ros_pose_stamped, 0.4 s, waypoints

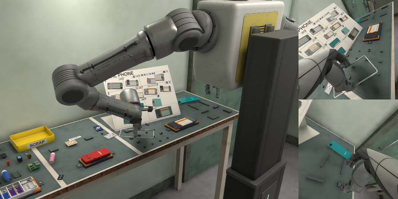R 446 -470 93, -1 0 -100, 97 -25 -1, 63, tips 12 11 134, 26 91 136, 7 91 136, -11 43 72. L 425 138 54, 0 -2 -100, -72 69 -1, 56, tips 13 -17 134, 25 -87 135, 7 -90 135, -11 -46 60. Base. Camera -518 901 697, 69 -62 -37, -66 -75 2
right_pose: {position: {x: 0.4463, y: -0.4701, z: 0.0932}, orientation: {x: -0.790, y: -0.613, z: 0.003, w: 0.004}}
right_gripper: {position: 0.0634}
right_thumb: {thumb_x: 0.0122, thumb_y: 0.0114, thumb_z: 0.1339}
right_index: {index_x: 0.0256, index_y: 0.0911, index_z: 0.1357}
right_middle: {middle_x: 0.0066, middle_y: 0.0908, middle_z: 0.1358}
right_ring: {ring_x: -0.0107, ring_y: 0.0433, ring_z: 0.0717}
left_pose: {position: {x: 0.4254, y: 0.1378, z: 0.0539}, orientation: {x: 0.392, y: -0.920, z: 0.008, w: 0.005}}
left_gripper: {position: 0.0560}
left_thumb: {thumb_x: 0.0130, thumb_y: -0.0166, thumb_z: 0.1340}
left_index: {index_x: 0.0254, index_y: -0.0874, index_z: 0.1352}
left_middle: {middle_x: 0.0072, middle_y: -0.0903, middle_z: 0.1354}
left_ring: {ring_x: -0.0111, ring_y: -0.0465, ring_z: 0.0599}
base: {forward: 0.0000, left: 0.0000, turn_left: 0.000}

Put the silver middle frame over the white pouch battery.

right_pose: {position: {x: 0.4466, y: -0.4707, z: 0.0928}, orientation: {x: -0.790, y: -0.613, z: 0.003, w: 0.004}}
right_thumb: {thumb_x: 0.0121, thumb_y: 0.0112, thumb_z: 0.1339}
right_index: {index_x: 0.0257, index_y: 0.0909, index_z: 0.1357}
right_middle: {middle_x: 0.0066, middle_y: 0.0907, middle_z: 0.1359}
right_ring: {ring_x: -0.0107, ring_y: 0.0434, ring_z: 0.0719}
left_pose: {position: {x: 0.4137, y: -0.0213, z: 0.0536}, orientation: {x: 0.564, y: -0.826, z: 0.010, w: 0.002}}
left_gripper: {position: 0.0409}
left_thumb: {thumb_x: 0.0136, thumb_y: -0.0273, thumb_z: 0.1331}
left_index: {index_x: 0.0248, index_y: -0.0841, index_z: 0.1356}
left_middle: {middle_x: 0.0070, middle_y: -0.0842, middle_z: 0.1345}
left_ring: {ring_x: -0.0111, ring_y: -0.0457, ring_z: 0.0606}
